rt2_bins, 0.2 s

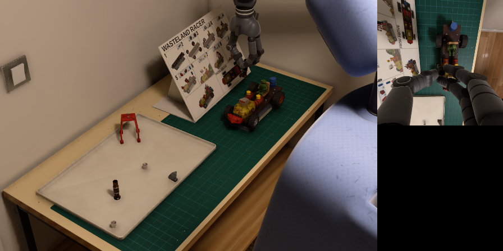R 875 -519 211, -3 -3 -100, -97 -25 4, 2, tips 0 -14 176, 15 16 178, -15 4 175. Base. Camera -299 648 1151, 63 -50 -59, -62 -78 -1

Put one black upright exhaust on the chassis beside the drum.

0 116 90 123 127 129 123 255 128 128 128 128 127 127 128 128 128 128 128 128
